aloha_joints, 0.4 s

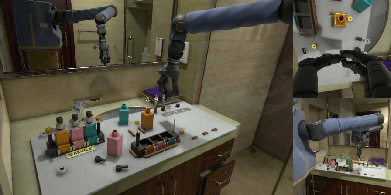R joints 111 57 -120 96 -71 2 139, 809 -508 995, 15 -4 -99, 97 -19 15, 1, tips 0 -14 158, 15 9 159, -15 10 160. Torso joints 737. Base. Camera 192 242 1348, 67 -65 -37, -68 -73 6
[1.939, 1.000, -2.096, 1.677, -1.247, 0.041, 2.423, 0.00, 0.000, -0.014, 0.158, 0.015, 0.009, 0.159, -0.015, 0.010, 0.160, 0.737, 0.000, 0.000, 0.000]

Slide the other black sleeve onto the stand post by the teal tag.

[1.954, 1.054, -2.079, 1.930, -1.307, 0.024, 2.572, 0.00, 0.000, -0.008, 0.155, 0.015, 0.006, 0.158, -0.015, 0.005, 0.157, 0.737, 0.000, 0.000, 0.000]
